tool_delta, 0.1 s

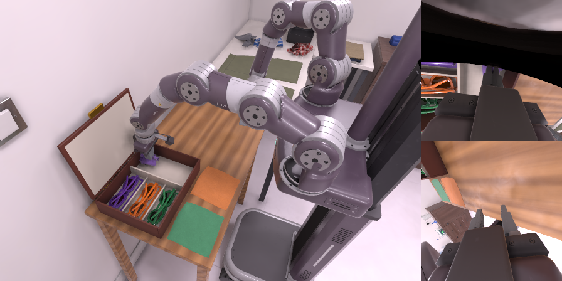R 184 737 865, -22 80 -56, 30 61 74, 40. L -200 751 665, -5 98 17, 37 -14 92, 3. Base. Camera 813, 4 70 71, 100 -5 0

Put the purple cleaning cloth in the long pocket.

R500500500 L500491503493500499497 B500500500
